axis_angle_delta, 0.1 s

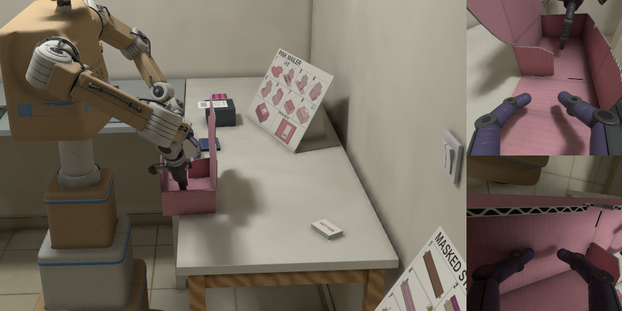R 322 6 26, 15 44 -89, -10 90 43, 30, tips 0 -21 145, 0 25 147. L 323 209 40, 25 -86 -44, -97 -26 -3, 36, tips 0 27 146, 0 -25 147. Base. Camera 413 -1844 960, 3 91 -41, 100 -4 -1

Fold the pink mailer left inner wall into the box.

right position: -0.1 0.1 -1.0; rotation: 0.86 0.51 0.09 0.4; gripper: 4.9; thumb: 0.0 -1.9 0.5; index: 0.0 0.0 0.0
left position: -5.9 0.6 0.4; rotation: -0.49 0.17 -0.86 2.0; gripper: 3.5; thumb: 0.0 -0.1 0.0; index: 0.0 0.0 0.0
base: 0.0 0.0 0.0
